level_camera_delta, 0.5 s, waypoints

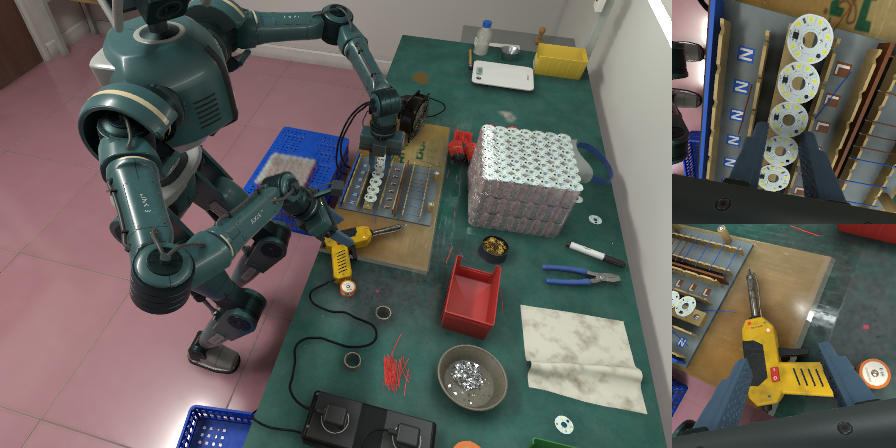R 22 767 693, 60 78 20, 31 1 -95, 62. L 128 815 965, 1 100 0, 97 -1 -26, 30. Base. Camera 868, 1 73 68, 100 -1 0

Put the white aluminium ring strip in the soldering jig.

R500500500500500500500 L495509501500500500471
